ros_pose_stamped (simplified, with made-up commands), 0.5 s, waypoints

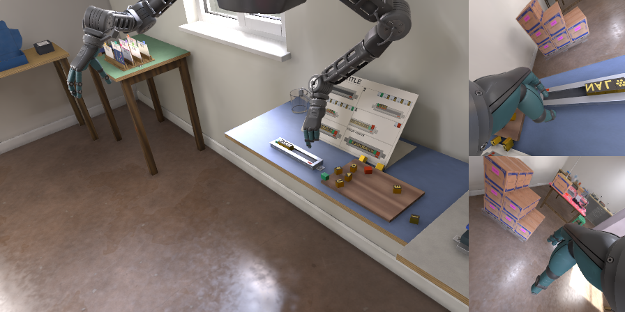R 583 -254 430, 0 0 -100, 100 0 0, 96, tips 15 -12 123, 21 106 124, 4 106 125, -13 107 122. L 15 226 61, -2 4 -100, -96 -29 0, 21, tips 15 -21 124, 15 -72 125, 7 -43 74, -10 -40 66. Base. Camera 1063 957 891, -54 -63 -56, -68 72 -14
right_pose: {position: {x: 0.5829, y: -0.2541, z: 0.4301}, orientation: {x: -0.707, y: -0.707, z: 0.000, w: 0.000}}
right_gripper: {position: 0.0960}
right_thumb: {thumb_x: 0.0149, thumb_y: -0.0120, thumb_z: 0.1231}
right_index: {index_x: 0.0211, index_y: 0.1056, index_z: 0.1242}
right_middle: {middle_x: 0.0039, middle_y: 0.1063, middle_z: 0.1253}
right_ring: {ring_x: -0.0125, ring_y: 0.1067, ring_z: 0.1216}
left_pose: {position: {x: 0.0149, y: 0.2256, z: 0.0606}, orientation: {x: -0.803, y: 0.595, z: 0.017, w: 0.010}}
left_gripper: {position: 0.0215}
left_thumb: {thumb_x: 0.0152, thumb_y: -0.0214, thumb_z: 0.1241}
left_index: {index_x: 0.0153, index_y: -0.0723, index_z: 0.1249}
left_middle: {middle_x: 0.0065, middle_y: -0.0435, middle_z: 0.0740}
left_ring: {ring_x: -0.0098, ring_y: -0.0401, ring_z: 0.0661}
base: {forward: 0.0000, left: 0.0000, turn_left: 0.000}

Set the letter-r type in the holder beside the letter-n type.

right_pose: {position: {x: 0.5831, y: -0.2541, z: 0.4302}, orientation: {x: -0.707, y: -0.707, z: 0.000, w: 0.000}}
left_pose: {position: {x: -0.0186, y: 0.3627, z: 0.0579}, orientation: {x: -0.959, y: 0.279, z: 0.054, w: 0.012}}
left_gripper: {position: 0.0214}
left_thumb: {thumb_x: 0.0157, thumb_y: -0.0214, thumb_z: 0.1241}
left_middle: {middle_x: 0.0065, middle_y: -0.0436, middle_z: 0.0741}
left_ring: {ring_x: -0.0098, ring_y: -0.0401, ring_z: 0.0662}
